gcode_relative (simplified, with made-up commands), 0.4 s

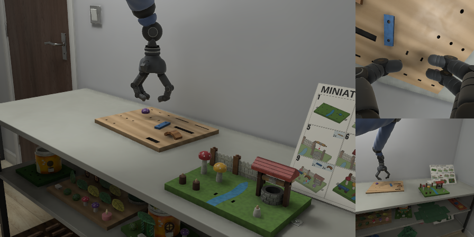R 637 -636 96, 0 -2 -100, -4 100 -2, 45, tips 0 -34 159, 15 33 160, -15 33 160. Base. Camera -589 -1389 475, 85 44 -30, 47 -88 2

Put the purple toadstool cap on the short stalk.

G91 G1 X50.5 Y56.1 Z-18.0 A0.1 B0.5 C-3.3 S44.8
